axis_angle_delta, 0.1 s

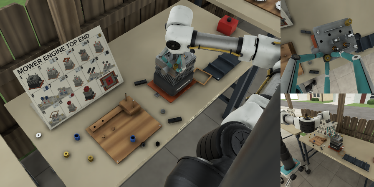R 404 -609 201, 10 -23 -97, -82 -56 5, 28, tips 0 -21 199, 18 10 200, -18 10 199. Base. Camera 8 103 1024, 40 -48 -79, -77 -64 0

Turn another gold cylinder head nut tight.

position: 0.0 0.0 0.4; rotation: -0.94 -0.34 0.00 1.5; gripper: 2.9; thumb: 0.0 0.0 0.0; index: 0.1 0.0 0.0; middle: 0.0 0.0 0.0
base: 0.0 0.0 0.0
